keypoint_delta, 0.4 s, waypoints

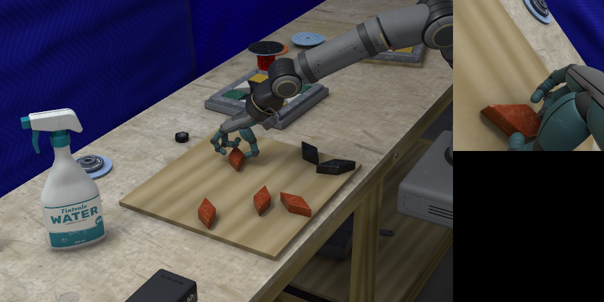R -12 774 1354, 0 100 -1, -94 0 34, 26, tips 13 12 91, 13 66 92, 5 36 62. Base. Camera 802, -2 49 87, 100 4 0

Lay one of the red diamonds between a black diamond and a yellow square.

R500502501496500501505499497t501505499i500495499m500500499 B500500500
